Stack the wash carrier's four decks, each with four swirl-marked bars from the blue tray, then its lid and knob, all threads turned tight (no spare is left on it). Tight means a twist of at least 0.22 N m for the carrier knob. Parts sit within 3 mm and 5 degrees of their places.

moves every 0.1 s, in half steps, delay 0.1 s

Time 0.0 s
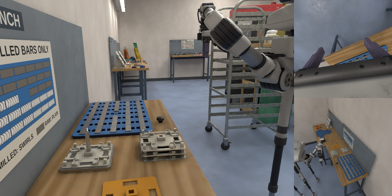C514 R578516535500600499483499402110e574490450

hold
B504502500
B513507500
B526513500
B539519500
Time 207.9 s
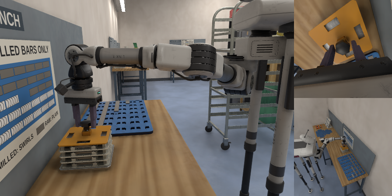C514 R449563415500600499401500513045e538510403

R500500500500390500500
R500500500500410500500
R500500500500450500500
hold
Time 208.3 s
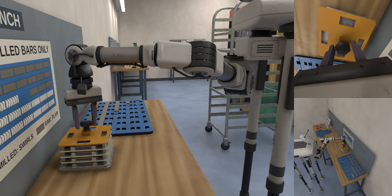C514 R449563415500600499415499447045e539508404

hold
hold
R500500500500502500479
hold
hold
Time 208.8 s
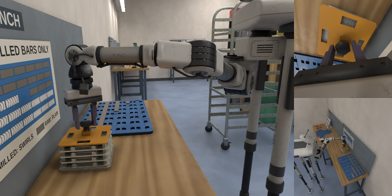C514 R449563415500600499416499445045e539508404

hold
hold
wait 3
R500500500500544500500
R500500500500590500500
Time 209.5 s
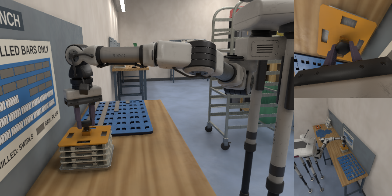C514 R449563415500600499416499445033e539508404

R500500500500610500500
R500500500500612500500
R500500500500612500500
R500500500500612500500
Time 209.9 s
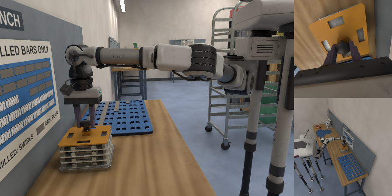C514 R449563415500600499401500513033e538510403

R500500500500612500500
R500500500500612500500
R500500500500612502500
R498500500500614502500
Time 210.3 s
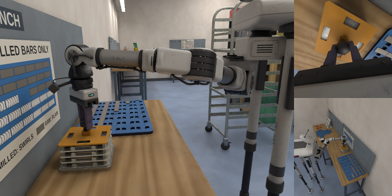C514 R449563415500600499441501581033e538513402

R498500500498614500500
R498500500500612502500
R498500500500612502500
R498500500500612502500
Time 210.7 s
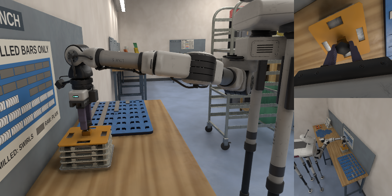C514 R449563415500600499518501598033e538515402

R498500500500612502500
R498498500500612502500
R498498502500614502500
R498498502500614502500
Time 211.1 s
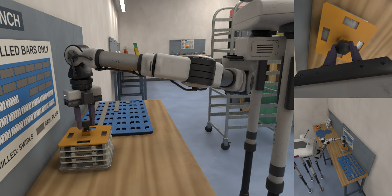C514 R449564415501600499584500554033e537517402

R500498502500612502500
R500498502500612502500
R500498502500612502500
R500498502500612502500
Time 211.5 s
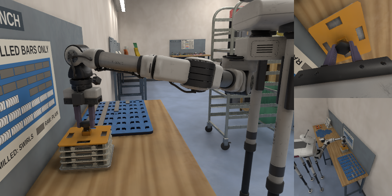C514 R449564415501600499597499476033e537519401

R500498502500614502500
R500498502500614502500
R500498502500612502500
R500498502500604500500
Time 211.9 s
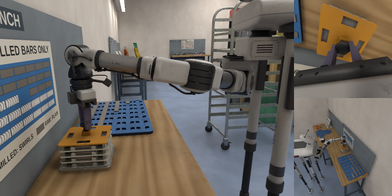C514 R449564415500600499549498413033e537520401

R500498502500568500500
hold
hold
R500498500502500500500
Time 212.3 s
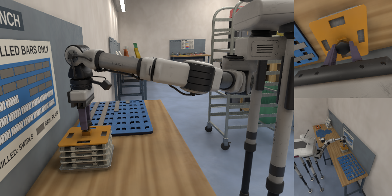C514 R449564415500600499502499400033e536521401

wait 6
R500496500
hold
hold
R500496500500500500513
hold
hold
hold
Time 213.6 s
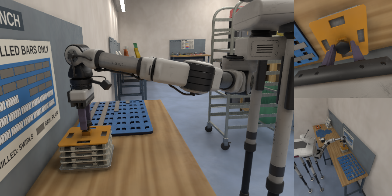C514 R449563415500600499501499400046e536521401

hold
hold
R500502500500476500500
R500502500500434500500
R500500500502402500500
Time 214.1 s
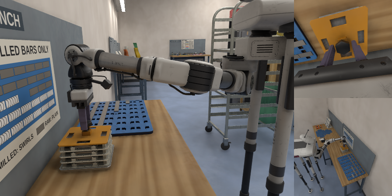C514 R449563415500600499514499401046e536520401

R500500500502390500500
R500500500500388500500
R500500500500388500500
R500500500500390500500
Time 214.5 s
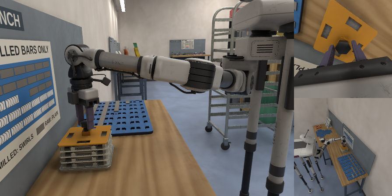C514 R449563415500600499580499440046e537519401

R500500500500390500500
R500500500500388500500
R500500500502388500500
R500500500502388500500
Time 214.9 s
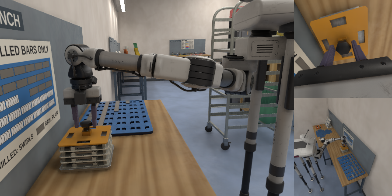C514 R449563415500600499599500516046e537518402

R500500500500388500500
R500500500500390500500
R502500500500390500500
R502500498500388500500
